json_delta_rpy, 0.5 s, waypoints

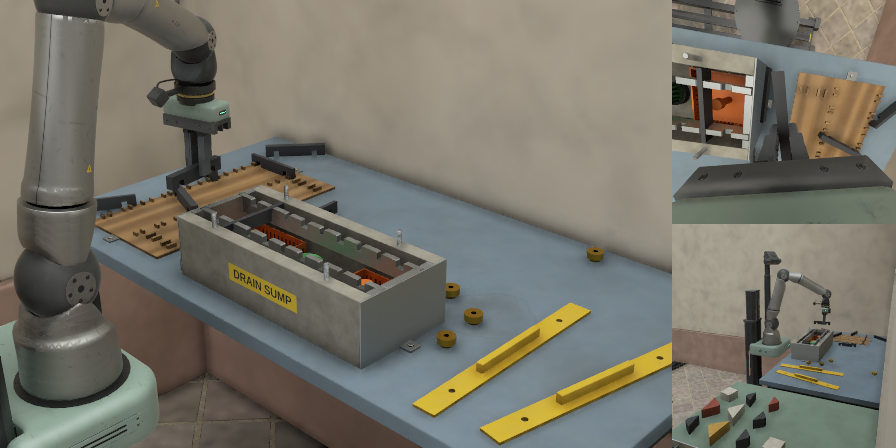R 418 174 150, -4 -1 -100, -24 97 0, 14. Base. Camera -529 -1147 777, 63 65 -42, 71 -70 -2

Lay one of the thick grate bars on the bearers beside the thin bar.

{"arm": {"position": {"x": 12.3, "y": -95.1, "z": -6.3}, "rotation": {"roll": -0.6, "pitch": 1.6, "yaw": -12.9}, "grip": 0.00}}
